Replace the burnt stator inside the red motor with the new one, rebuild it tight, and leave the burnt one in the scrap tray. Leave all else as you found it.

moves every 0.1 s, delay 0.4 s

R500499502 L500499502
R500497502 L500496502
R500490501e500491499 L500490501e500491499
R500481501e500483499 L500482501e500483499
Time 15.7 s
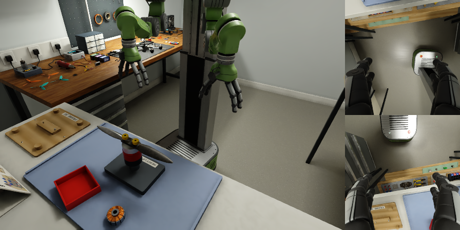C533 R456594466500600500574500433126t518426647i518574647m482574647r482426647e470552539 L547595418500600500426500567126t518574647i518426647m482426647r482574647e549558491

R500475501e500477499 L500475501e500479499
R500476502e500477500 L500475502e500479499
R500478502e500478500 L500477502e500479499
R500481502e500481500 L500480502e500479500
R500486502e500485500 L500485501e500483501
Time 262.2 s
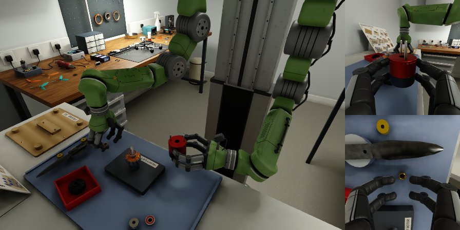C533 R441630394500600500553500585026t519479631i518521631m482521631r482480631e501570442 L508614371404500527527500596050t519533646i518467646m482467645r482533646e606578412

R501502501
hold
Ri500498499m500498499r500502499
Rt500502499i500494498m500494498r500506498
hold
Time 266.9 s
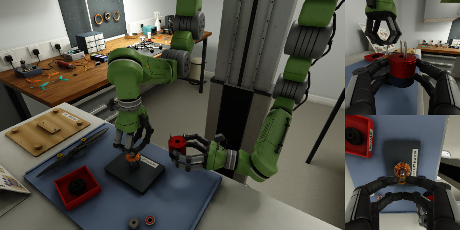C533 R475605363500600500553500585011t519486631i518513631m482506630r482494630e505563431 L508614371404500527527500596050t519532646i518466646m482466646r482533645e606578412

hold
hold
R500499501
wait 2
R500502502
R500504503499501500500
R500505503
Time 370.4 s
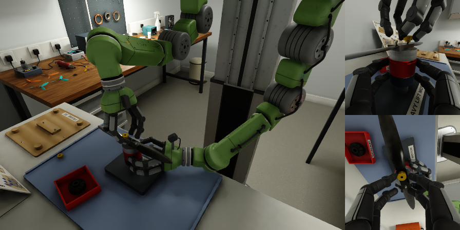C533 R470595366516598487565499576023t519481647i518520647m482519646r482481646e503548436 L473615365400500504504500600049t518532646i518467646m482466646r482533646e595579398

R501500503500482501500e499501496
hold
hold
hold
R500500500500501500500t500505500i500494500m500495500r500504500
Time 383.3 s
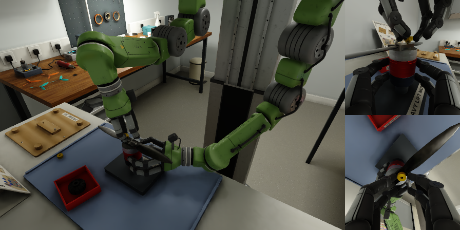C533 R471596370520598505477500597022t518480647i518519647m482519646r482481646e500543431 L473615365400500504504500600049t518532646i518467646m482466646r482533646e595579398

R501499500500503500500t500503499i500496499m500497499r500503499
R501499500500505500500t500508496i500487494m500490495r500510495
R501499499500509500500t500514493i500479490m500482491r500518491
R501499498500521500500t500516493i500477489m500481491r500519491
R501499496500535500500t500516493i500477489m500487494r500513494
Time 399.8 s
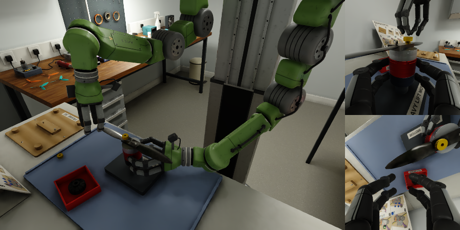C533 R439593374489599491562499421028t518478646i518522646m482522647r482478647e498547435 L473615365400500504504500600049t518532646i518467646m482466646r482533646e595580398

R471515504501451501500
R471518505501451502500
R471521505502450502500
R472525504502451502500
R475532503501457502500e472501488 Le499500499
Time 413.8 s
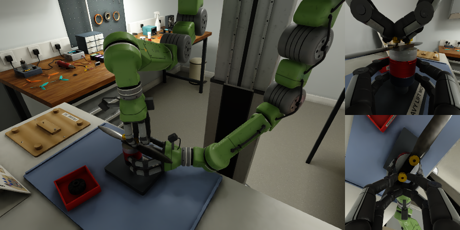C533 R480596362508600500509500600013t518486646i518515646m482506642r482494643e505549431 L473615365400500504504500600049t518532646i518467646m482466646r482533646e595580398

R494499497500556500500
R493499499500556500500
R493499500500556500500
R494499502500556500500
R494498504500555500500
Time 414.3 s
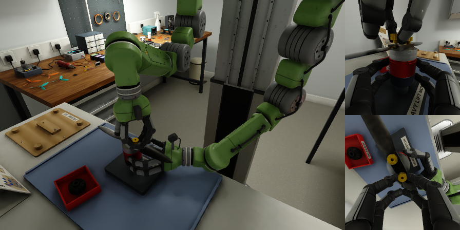C533 R478596359503600493590500543013t518485647i518515646m482505643r482495643e505557430 L473615365400500504504500600049t518532646i518467646m482466646r482533646e595580398

R495499505500555500500e500502497
R496499505500553500500e500498498
R497499506501546500500e500496498
R499499504501528500500e500497498
R501498501500510500500e500498499
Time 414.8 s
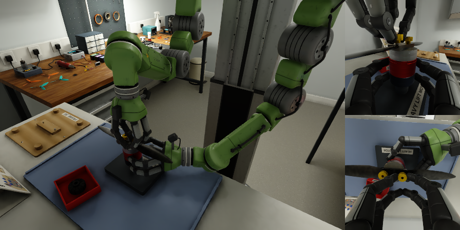C533 R473596359496600493583499444013t518486647i518515646m482505643r482495643e505562429 L473615365400500504504500600049t518532646i518467646m482466646r482533646e595580398

hold
hold
R501498500500499500500t500513494i501482492m500491495r500510495
R501497500500496500500t500505499i500494498m500497499r500503499
R502497499500487500500t500499500i500501500m500501500r500499500
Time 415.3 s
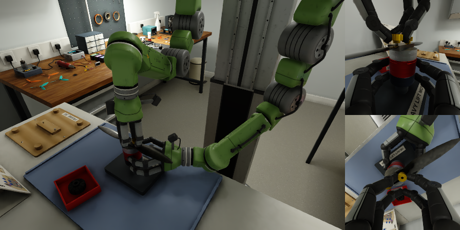C533 R472596361493600497541500409013t518485647i518515646m482505643r482495643e505561429 L473615365400500504504500600049t518532646i518467646m482466646r482533646e595579398

R503498498500476500500t500499500i500501500m500501500
R505499497500462500500t500499500i500502500m500502500r500498500
R506499496500450500500t500498500i500502500m500502500r500498500
R507499497500445500500t500497499i500503499m500503500r500497500
R508500498500444500500i500502500
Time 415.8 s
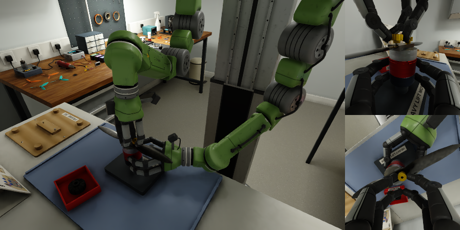C533 R472596360493600496554500416017t519483648i518516647m482507643r482493643e505561429 L473615365400500504504500600049t518532646i518467646m482466646r482533646e595579398

R509500500500445500500i500501500m500506502r500494502
R509500501500445500500t500501500m500507502r500493502
R508499503499444500500t500501500m500507503r500493503
R508499505500444500500m500505502r500495502e501486503 Le500501500
R507499506500445500500e501484502 Le500502500
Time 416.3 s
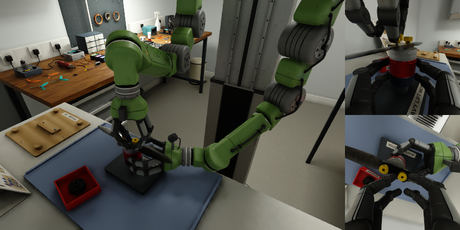C533 R475596358499600493599500484023t519480647i518519646m482510643r482490643e505558430 L473615365400500504504500600049t518532646i518467646m482466646r482533646e595579398

R506499506500444500500r500498500
R504499507500444500500m500501500
R503500508500444500500m500501500r500499500
R501500509500445500500
R500499509500445500500e500492500
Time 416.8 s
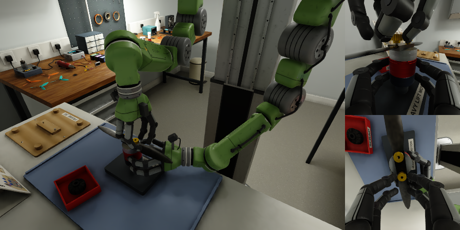C533 R479596360506600496556500583022t519481647i518519647m482518646r482482646e506552432 L473615365400500504504500600049t518532646i518467646m482466646r482533646e595579398

R498499508500444500500e499498499
R497500507500446500500e499501499
R497500505500456500500e500499499
R498500503500468500500
R499500502500482500500
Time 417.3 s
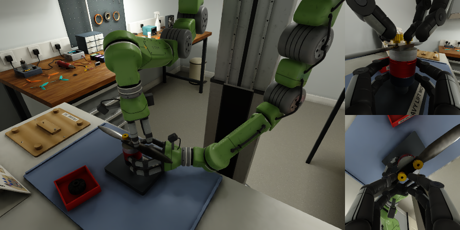C533 R480596364507600503467500595022t519481647i518519647m482519647r482481646e506545432 L473615365400500504504500600049t518532646i518467646m482466646r482533646e595579398

hold
hold
hold
R501499501500501500500t500505500i500495500m500495500r500504500
R501499501500502500500
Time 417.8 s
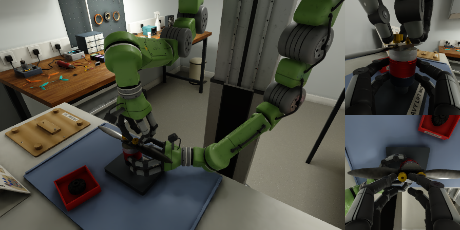C533 R478596366504600507413500550022t519481647i518519647m482519647r482481646e506544432 L473615365400500504504500600049t518532646i518467646m482466646r482533646e595579398

R501500501500503500500t500505500i500495500m500495500r500504500
R501500501500504500500t500500499i500499500m500496500r500504500
R501500500500505500500t500507497i500491496m500493497r500507497
R502500500500509500500t500513494i500482492m500485493r500515493
R503499499500521500500t500518493i500476489m500480490r500519490
R504499497500534500500i500477490m500485493r500515493
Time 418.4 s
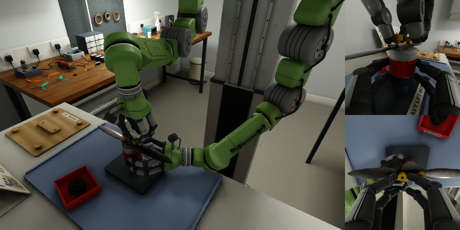C533 R478596366504600507415500553016t519484647i518517647m482514647r482485646e506544432 L473615365400500504504500600049t518532646i518467646m482466646r482533646e595579398

R504499495500545500500
R504499494500553501500
R503499493500557501500i500477489
R501499493500557500500
R499499493500557500500
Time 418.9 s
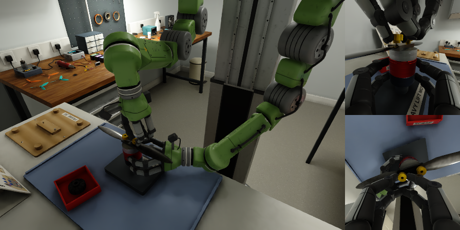C533 R479596365507600505442500582013t518486646i518515646m482505643r482494642e506547432 L473615365400500504504500600049t518532646i518467646m482466646r482533646e595579398

R498499494500558500500
R496499495500558500500
R495499496500558500500
R494499497500557501500
R494499498500557501500
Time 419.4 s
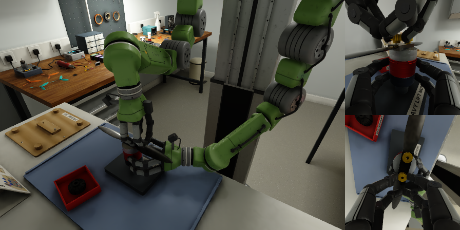C533 R480596361507600497542500591013t518485646i518515646m482505643r482494643e505555430 L473615365400500504504500600049t518532646i518467646m482466646r482533646e595579398

R493499500500558500500e499505497
R493499502500558500500e499503498
R494499503500558500500e500501498
R494499505500557500500e500499499
R495499506500554500500e500496499
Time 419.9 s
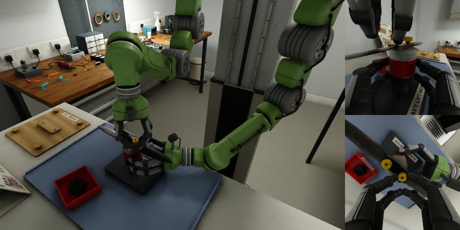C533 R476596358500600492600500507013t518485647i518515646m482505643r482494643e505562429 L473615365400500504504500600049t518532646i518467646m482466646r482533646e595579398

R497499506500548500500e501494501 Le498499499
R499499504500529500500
R501499502500510500500
hold
hold
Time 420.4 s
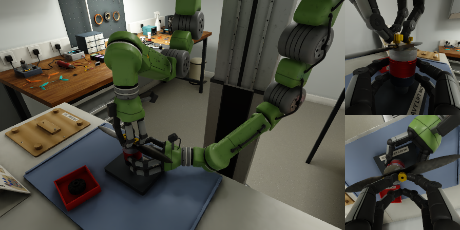C533 R472596360494600496557500418013t518486647i518515646m482505643r482494643e505562429 L473615365400500504504500600049t518532646i518467646m482466646r482533646e595579398

R501498500500499500500t500508497i500488496m500494497r500506497
R501497500500496500500t500500501i500499500m500499500r500501500
R502497499500487500500t500499500i500501500m500501500r500499500
R503498498500476500500t500499500i500501500m500501500r500499500
R505499497500462500500t500499499i500502500m500502500r500498500
R506500496500450500500t500498499i500502499m500503500r500497500
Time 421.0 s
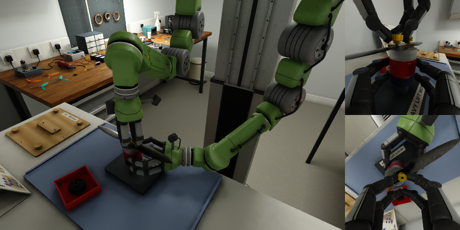C533 R472596361493600497542500409014t518485647i518515646m482505643r482494643e505561429 L473615365400500504504500600049t518532646i518467646m482466646r482533646e595579398

R507500497500445500500t500497499i500503499
R508499498499445500500i500501499m500503500r500497500
R508499500499445500500t500499500m500506502r500495502
R508499501500444500500t500501500m500507502r500493502
R508499503500444500500t500501500i500500501m500507502r500494502
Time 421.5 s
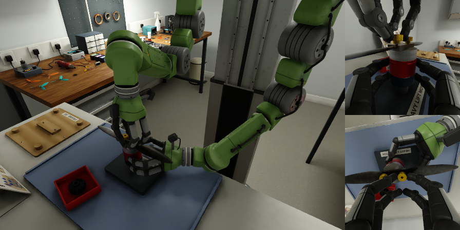C533 R474596359496600494584500445019t518482647i518518647m482508644r482491643e505559430 L473615365400500504504500600049t518532646i518467646m482466646r482533646e595579398

R508499504500444500500r500495502
R507500506500445500500m500503501
R506499506500445500500m500502501e501484502 Le500501500
R504499508500444500500
R503499508500444500500r500499500
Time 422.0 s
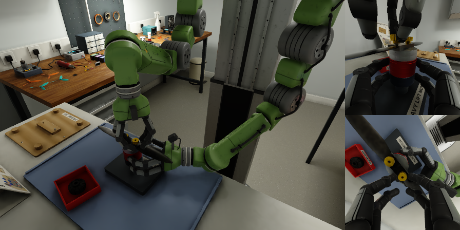C533 R478596359504600493590500544022t518481646i518519646m482516645r482484645e505555431 L473615365400500504504500600049t518532646i518467646m482466646r482533646e595579398

R501499508499444500500
R500500508500445500500e500494500
R498500508500445500500e500499499
R498499507500446500500e500500499
R497499506500455500500
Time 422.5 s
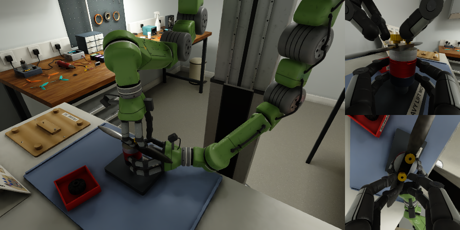C533 R480596362508600500508500600022t518481646i518519647m482519647r482481647e506547432 L473615365400500504504500600049t518532646i518467646m482466646r482533646e595579398

R498501504500468500500
R499501502500483500500
R500499501500494500500
Re500503499
R501500501
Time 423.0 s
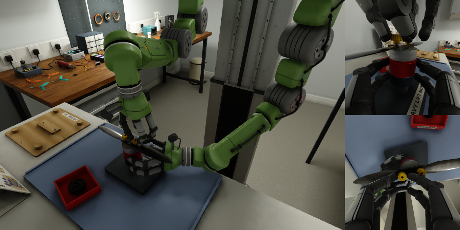C533 R478596366505600506422500563022t518481646i518519647m482519647r482481646e506545432 L473615365400500504504500600049t518532646i518467646m482466646r482533646e595579398

hold
Rt500502500i500497500m500497500r500503500
R501499500500501500500t500505500i500494500m500495500r500505500
R501499500500502500500
R501499500500503500500t500505500i500498500m500495500r500505500
